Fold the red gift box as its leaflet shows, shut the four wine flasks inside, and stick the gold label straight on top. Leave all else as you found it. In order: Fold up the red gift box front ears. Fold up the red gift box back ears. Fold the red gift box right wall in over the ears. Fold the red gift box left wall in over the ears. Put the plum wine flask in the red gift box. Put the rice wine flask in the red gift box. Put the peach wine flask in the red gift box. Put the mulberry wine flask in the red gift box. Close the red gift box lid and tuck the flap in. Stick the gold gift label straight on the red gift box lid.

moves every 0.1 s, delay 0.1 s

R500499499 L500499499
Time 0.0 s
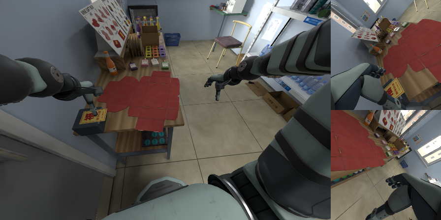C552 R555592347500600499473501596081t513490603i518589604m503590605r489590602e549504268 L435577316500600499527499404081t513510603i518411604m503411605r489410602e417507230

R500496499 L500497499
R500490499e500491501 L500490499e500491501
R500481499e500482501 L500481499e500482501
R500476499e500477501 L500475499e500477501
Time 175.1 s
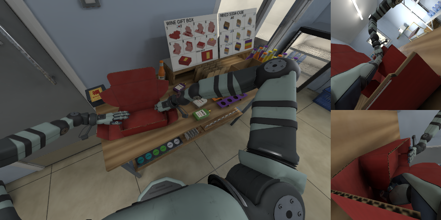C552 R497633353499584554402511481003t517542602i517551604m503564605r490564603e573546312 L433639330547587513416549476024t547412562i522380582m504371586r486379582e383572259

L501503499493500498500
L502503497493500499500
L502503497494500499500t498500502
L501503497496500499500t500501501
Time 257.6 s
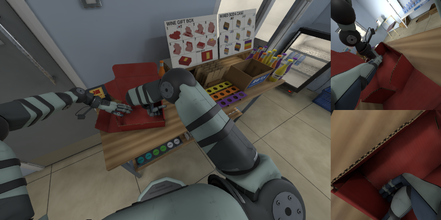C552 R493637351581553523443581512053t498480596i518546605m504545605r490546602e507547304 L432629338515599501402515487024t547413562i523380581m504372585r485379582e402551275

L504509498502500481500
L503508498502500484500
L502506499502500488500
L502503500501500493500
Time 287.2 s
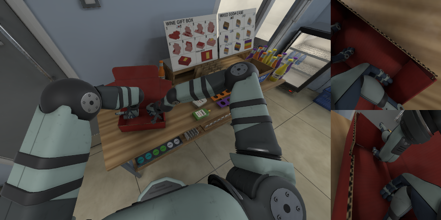C552 R479641347497600502427497568055t492477593i515545605m504543604r490546602e554552319 L441635341418557504444420477065t519527595i518453606m501444609r489454602e453541286

R499500500500500500500t501500501i503498501 L499500500500500500500i499504498
Rt499500500i503500501 L499500500m504508496
Rt498498498i502502500 Li499503499m503510495
R500501497t498495496i500505501 Li500499501m502510494
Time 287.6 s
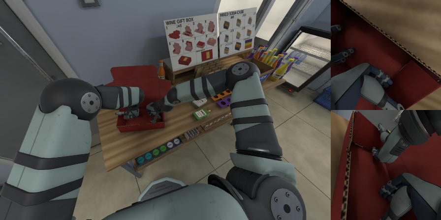C552 R479640346496600502427496569050t494482597i519544606m504544605r490546602e555551318 L441635340418557504444420477059t519527595i517457604m502453606r489454602e454541284

Rt499495497i497509501 Li501497501m501501499
R501502498t501495497i497509501 Li502495502m500496502
R503509497499499497500t505494497i496509500 L496501499i503494502m499494503
R505516496498499495500t507493497i497504499 L494502499500499500500i503494502m499496502
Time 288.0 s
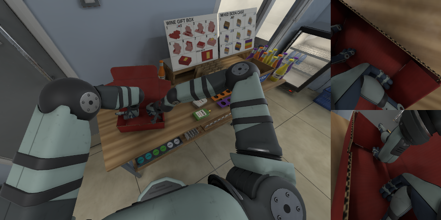C552 R479640346496600502427496569054t494480595i518548606m504545606r490546602e555551318 L441635340418557504444420477057t518527595i517455605m504459602r489454602e454541284

R506517496498499495500t508495498i498502499 L494503499i501497500
R507517497t505499500 Li499500499e495505503
Rt499502501 Li498502499m500499502
Rt492504501 Lm499498503
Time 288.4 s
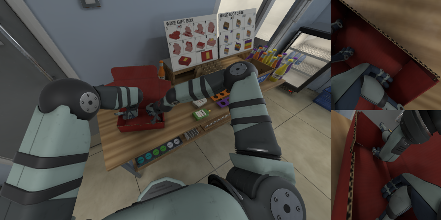C552 R479641346498600502427497568063t502473592i515551604m504544604r490546602e554552319 L440635341418557503444421476061t518527595i519451606m504455604r489454602e453542286

Rt491503500 Lm499497504
Rt493502500 Lm499495504
Rt496502500 Lm499492504
R500500500500500500500t500502501 L499501500m500490504
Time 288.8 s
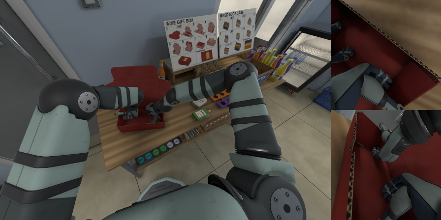C552 R478641347498600502427497568058t496477594i515551604m504544604r490546602e554552319 L440635341418557503444421477060t518527595i518452606m503457605r489454602e452542286

Rt503500501 Lm501488504
R499501501t506498500 L499500500m502491502
Rt505497499 Lt495499500m502499498
Rt498498498 Lt491498500m501501498
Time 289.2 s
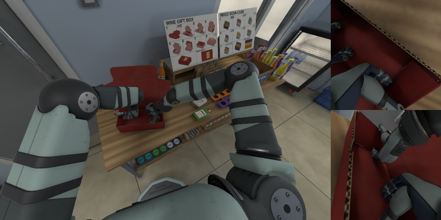C552 R478640346497600502427496568057t497478595i515551605m504544605r490546602e554551318 L440635340418557503444420477065t519527595i518452606m504446609r489454602e452542285

R501503499t494500498 Lm500501498
R505510498498500497500t493501499 L498500499t501500501
R507515497497500496500t498500499 L497500499t506501500
R499499499500500500500t505499500i499501500 L500500499t507502499i499501499
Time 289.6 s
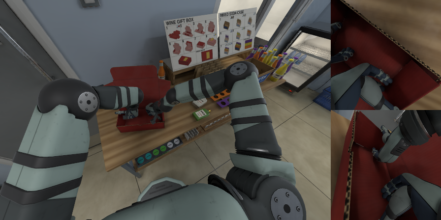C552 R478641346497600502427496568058t496477594i515551605m504544604r490546602e554551318 L440635340418557503444420477062t511524596i518452606m505447606r489454602e452542285

Rt509497500 Lt498504497
R499500500t505497499 L500500500t498502498
Rt498500500 Lt494501499
Rt492502500 Lt498499500
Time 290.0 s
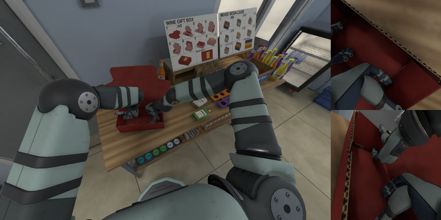C552 R478640346497600502427496568061t502475594i514552605m504545605r490546602e554551318 L440635340418557503444420477065t514527595i517453605m505447606r489454602e452541284

Rt492502499i500501500 Lt503499501
R504507498499500498500t494501499 L498500499t506499501i500501499
R508515498498500496500t497498498 L497501499i499501499
R509516497t501497499 Le495505503
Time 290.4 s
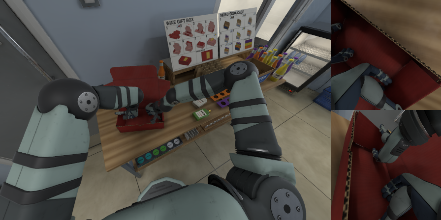C552 R478640346497600502427496568058t495478595i514552604m504545605r490546602e554551318 L440635340418557503444420477065t515527595i517452605m505447606r489454602e452541285

R509516497t505496499 L498501500
Rt505495498 Lt499500500
Rt500496497 Lt500500501
Rt495499498 Li502501501m500497500
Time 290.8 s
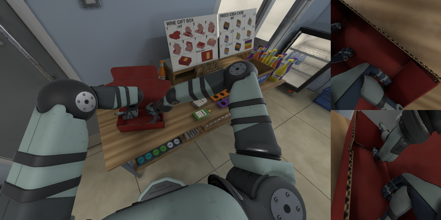C552 R479641347497600502427496568060t498477595i515553604m504545604r490546602e554551319 L440636341418557503444421476065t518526595i516451605m505447606r489454602e451542286

Rt497500500 Lt498501499i502509499m499506499
Rt503500500 Lt494504497i502509499m499508499
Rt507496499 Lt492504496i501509498
Rt499496497 Lt491502497i500509498
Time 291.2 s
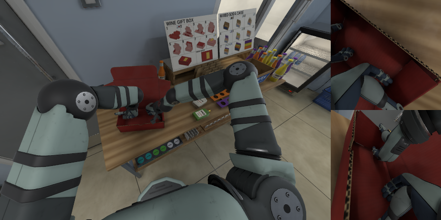C552 R478641347497600503427496568056t496480596i515553604m504545604r490546602e554551319 L440635341418557503444421476061t517525597i518453606m504448606r489454602e451542286

Rt493499498 Lt499500499i499507498
Rt492501499 Lt506500501i498504498
Rt497499499 Lt509499502i498496500
Rt500496497 Li498491501
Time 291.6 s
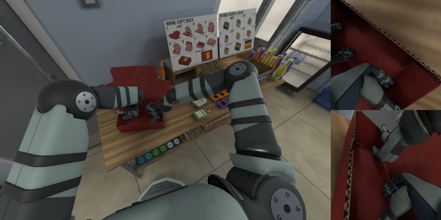C552 R478641347497600502427496568056t495481596i515553604m504545604r490546602e554551319 L440636341418557503444421477059t511527594i519458605m504454605r489454602e451542286

Rt499495497 Lt503499501i497491501
Rt498496497 Lt502500500i496490500
Rt502496498 Lt501500500i500499500
Rt505495498 Lt499500500i502504500m499501501
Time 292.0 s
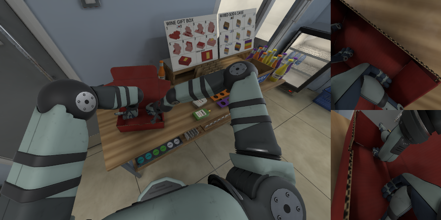C552 R478641347497600502427496568057t495479595i515553604m504545604r490546602e554551319 L440635341418557503444421477062t518526596i515449605m504454605r489454602e451542286

Rt507494497 Li503506500
Rt507496498 L498501500t499500500
Rt503499499 L497501500t501500500m500500501
Rt499501501 L496500500
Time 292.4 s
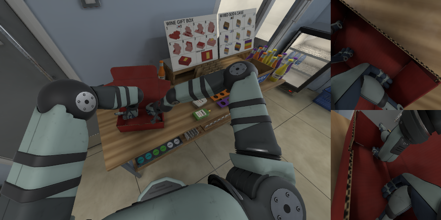C552 R478641347497600502427496568063t502473593i515553604m504545604r490546602e554551319 L440636341418557503444421477060t517526596i518453605m503455605r489454602e451542286

Rt492503501 L495500500t498500500m501499501
Rt491503501 Lt498500500m501499500
Rt492503500 Lt500501500m501499499
Lt502500500m501500498
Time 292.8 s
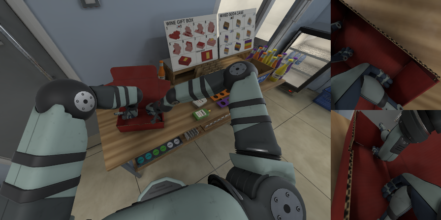C552 R478641347497600502427496568059t498477595i515553604m504545604r490546602e554551319 L439635341418557503444421477060t516526596i518454605m504454606r489454602e451542286

R500500500500500500500 L500500500500500500500t502502499
Rt498496497 Lt499505497i500501500m500502498
Rt498495496 Lt497504497m499501500
Lt496504496i499501500m499501501
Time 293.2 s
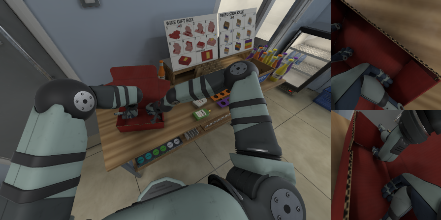C552 R478640347497600503427496568056t494481596i515553604m504545605r490546602e554551318 L439635341418557503444421477058t518525597i518454605m504454604r489454602e451542285

Rt499495496 Lt499504496
R502502499t500495496 Lt503501499m500500501
R505509497498500497500t501495497 L498501499t504499501
R509515496497500495500t502496498 L496501499t503498503i501500501
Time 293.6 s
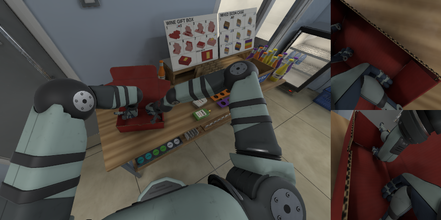C552 R478640346496600503427495568057t495478594i515552604m504544605r490546602e554551318 L439635340418557503444421477062t516529593i517455605m503455605r489454602e451542285

R510516496t504498500 Lt502498502i501499500
R509516496t506500501 Lt498498502i502499500m499500501
Rt507501502 L497502499499500501500t496500500i502497500
Lt495500499i501500499m499502500
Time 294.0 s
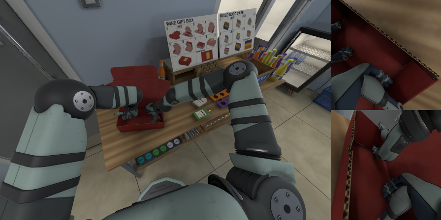C552 R479641347498600502427497568061t498476594i515554605m504546605r490546602e554551319 L439635341418557504443421476058t519525597i518454606m504453606r489454602e451542286

Rt503499501 L497502500t495502498i499501499m500503499
Rt501498500 Lt495501499
L496501500t496500499m502503498
L495501500500499501500
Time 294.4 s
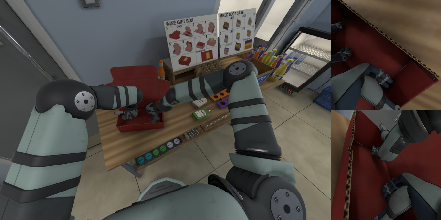C552 R478641347497600502427497568060t504477596i515554605m504546605r490546602e553551319 L439635341418557504444420477058t513525596i518454605m502454605r489454602e451542286

L494501499t487499498m501500500
L494501499500499502500
L495501498m499501501
Lm498502501
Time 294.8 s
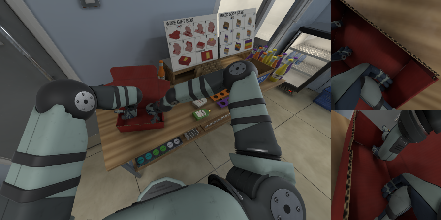C552 R478641347497600502427497568060t504477597i515554604m504546605r490546602e553551319 L438635341417556504445420477058t502524595i518454605m504453605r489454602e451542286

Lm498503501
Lm499504501
Lm501504501
R500500500500500500500 L499500500500500500500m502503500
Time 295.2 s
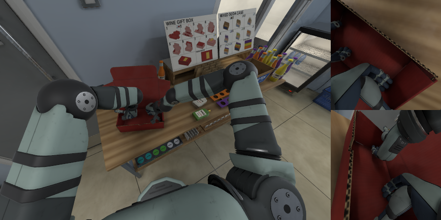C552 R478641347497600502427496568060t504477597i515554605m504546605r490546602e553551319 L438636341417556504445420477056t498523595i518454605m502455606r489454602e451542286

L499500500m503502498
Lm503500497
Lm502495499
R500501498 Lm500494499
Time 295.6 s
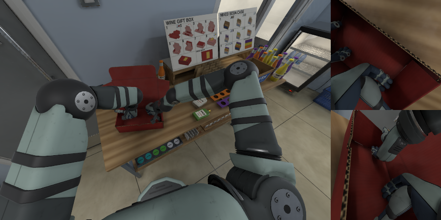C552 R478640346497600502427496568059t504477597i515552604m504544605r490546602e554550317 L439636340417556504445420477056t498523595i518454605m505457605r489454602e451542285

R501503498 L499500498i500500501m498494500
R504510497498500498500 L497501499i500501501m498499501
R507515495497500496500 L495501499499499501500i499502500m499502501
R508516495 Li499501500m499504501
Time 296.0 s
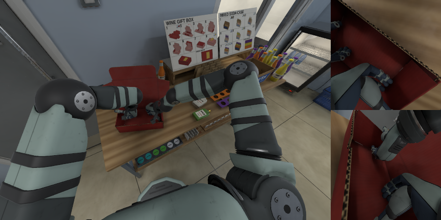C552 R478641347497600502427496568059t504477597i515552604m504545605r490546602e553551318 L438635340417556504445420477059t498523595i518454606m504450604r489454602e451542285

R507516495 L497501500500500500500m500503500
L498501500i500503499m500502500
Li501502498m500503500
R507516495 Li502499499m500504500
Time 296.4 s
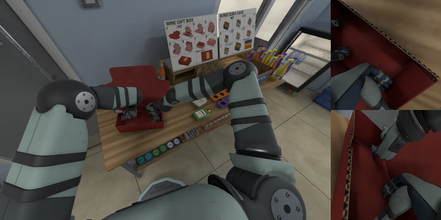C552 R478641347497600502427496568060t504477597i515553604m504545604r490546602e553551318 L438636341417556503445420477057t498523595i517454606m503453605r489454602e451542286

L496499500500499501500
R508516495 L495499500500499502500i500498501m500504499
R509517496 L494499500m500504498
L492499500m500504497
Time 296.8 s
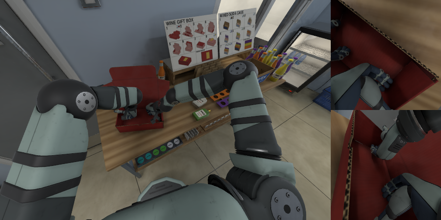C552 R479641347497600502427496568060t504477597i515554604m504546604r490546602e553551318 L438636340417555503446419477057t498523595i519454605m503454606r489454602e451542286

R509517496t500497498 L491499500500499502500m501505496
L491499500i500501500m501506495
R510517496t500496497 L491500500500499502500m501509495
Rt499496497 L490500500500499502500i499502500m501510496
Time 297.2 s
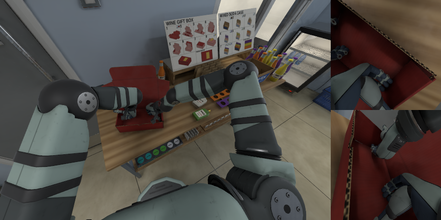C552 R479641347497600502427496568061t505476596i515554605m504546604r490546602e554551318 L437635340416554502447419477058t498523595i518453606m504453605r489454602e451542286

Rt498497497 Li499504499
Rt496498498 Li499505499m500507501
R509518496497500495500 L491500499i499505498m499507501
Li500503498m498506501
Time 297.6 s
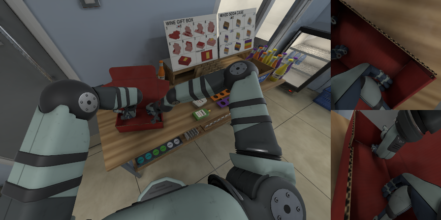C552 R478641347496600502427496568063t506475595i515554605m504546605r490546602e553551318 L436636340416554502447418477055t498523595i517455606m505457603r489454602e451543286

Rt496501500 Li500499499m498501502
Li501497501m498498501
Rt495501500 L488500501i501497501m499494501
R510518497 L487499501m500491501
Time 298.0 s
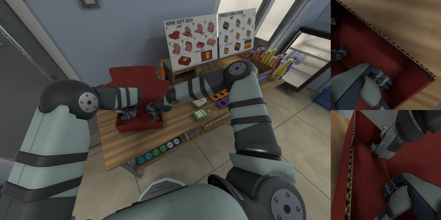C552 R478641347497600502427496568062t505476596i515555605m504546605r490546602e553551319 L437635340416554503447418478054t498523595i517457604m502458605r489454602e451543286

Rt495499498 L487499501i500499501m503490502
Rt497496497 L488500501m503491503
Li499501500m504495503
Li499502500m500504500
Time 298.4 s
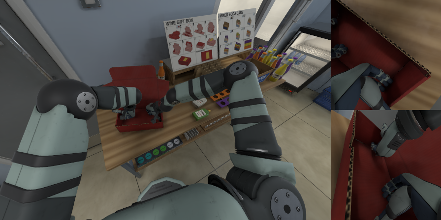C552 R479641347497600502427496568058t503480598i515555605m504546605r490546602e553551319 L435635340416554502447418477060t498523595i518454606m504448606r489454602e451542286

Li498503499m498507499
Li499504498m498507498
Li499502498m498509496
L490504502i500502499m499513495
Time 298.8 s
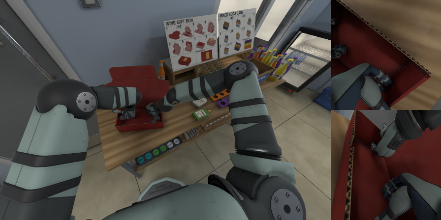C552 R479641347497600502427496568058t503479598i515555605m504546604r490546602e553551319 L435635340416554502447418477059t498523595i517454606m504449607r489454602e451542286

L491508502i501502498m500515493
L492510502i502501500m502514494
L492511501501499501500t497499499i503498501m503513495
Rt497495496 L493514501t493498499i501498502m503511498
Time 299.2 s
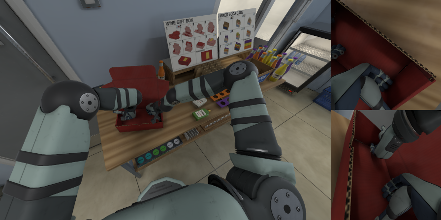C552 R479641347497600502427496568058t503479598i515555605m504546604r490546602e553551319 L435637340416554502447418477055t498524594i517457604m501456604r489454602e451544287

L493516499499499499500t490496498i499498501m502508499
R509518497t497493494 Lt493496500m502504501
Rt498492494 L492515498t492493500m502499502
Rt500492494 Lt492489502m500494502
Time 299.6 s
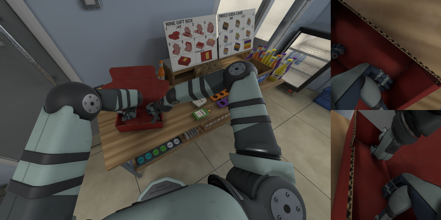C552 R478641348497600503427496568058t503480598i515555605m504547605r490546602e552551320 L436638342415553504448419475056t493525591i518454605m504459604r489454602e451545288

Rt503492496
R508514497 L493509498497500498500t512498506m498493501
R504499494 L499497500498501495500t520498510m497493500
R500480491497501496500 L506483501499501491500t517496510m496493499
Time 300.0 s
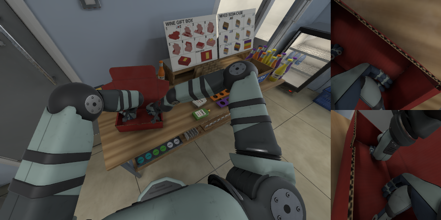C552 R479641348497600502427496568062t508477597i515556605m504547605r490546602e553551320 L436639341415552503449418475054t482521588i518454605m505455606r489454602e452545288

R495455492499500498500t498497498 L508466499500502484500t513496507m498499499
R495437492500497500500t498499499e509466484 L508451497501504478500t511500502m501503500
R500448493500496500500e512477487 L503457496501504481500t501504498m502504500
R502476497 L500480498500502490500t496505496
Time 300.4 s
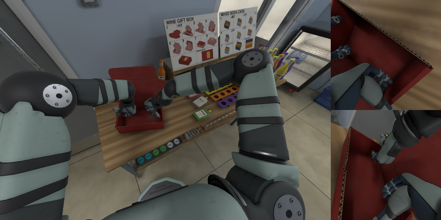C552 R479625343500600500426500568063t507474595i515553605m504545606r490546602e555540312 L440627340427568506433429478053t502518598i518454605m502451605r489454602e443533280

Lt493503497m501502500
L500502502t495502498m500501500
hold
R500499497
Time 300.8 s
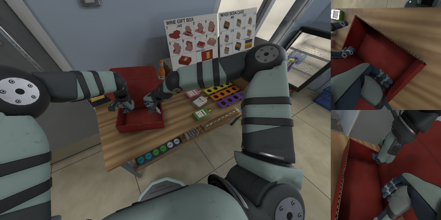C552 R479619343500600499425501566063t507474595i515553605m504545606r490546602e557537311 L440622340433574507427435480056t497522595i518454605m504454605r489454602e438531278

R500498497 L500498497
R504488498501498500500 L498489498500501495500
R510473497501496500500 L495477497499502488500
R524466493501496500500 L488471494500503481500
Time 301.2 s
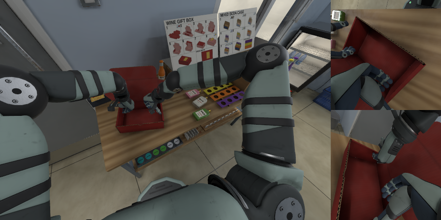C552 R480618343500600500424500565063t507474595i515553605m504545606r490546602e558536310 L440620340435575507425437480054t496521596i518454605m503454605r489454602e437530277

R540471488 L482474490500503477500
R541481489 L478481488499503475500
R530488493 L476488487498503475500
R516495497 L473493487498502475500
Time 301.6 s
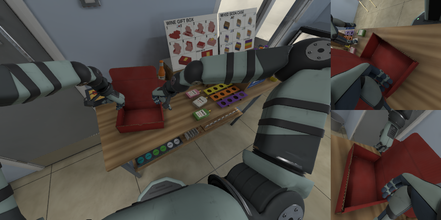C552 R493606340500600501422499563063t507474595i515553605m504545606r490546602e574532303 L435610337461592508409463484054t496521596i518454605m503454605r489454602e417527269

L472494486499502475500
L473494485499502475500
R500499498 L474493484499502475500
L475493485499502476500
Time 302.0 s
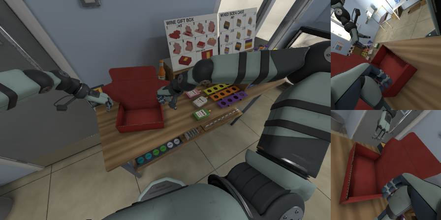C552 R497605339500600500422500563063t507474595i515553605m504545606r490546602e578532300 L425608332497600507401498487054t496521596i518454605m503454605r489454602e398535260

L477494486499502478500
L482496489499502482500
L488498493499501488500
L494498496499501494500
